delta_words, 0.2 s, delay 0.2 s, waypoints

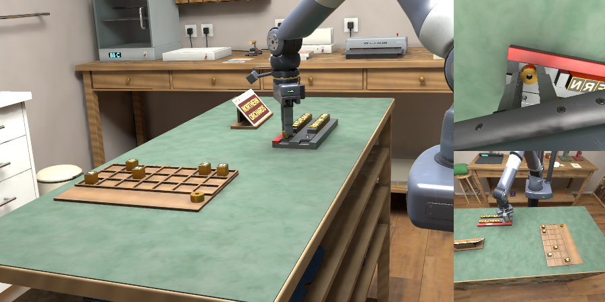R 135 340 1419, 0 100 -1, -10 1 99, 23. Base. Camera 1243, -2 26 96, 100 6 0

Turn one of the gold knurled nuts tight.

R right 0 cw 28 close 23 B500500500
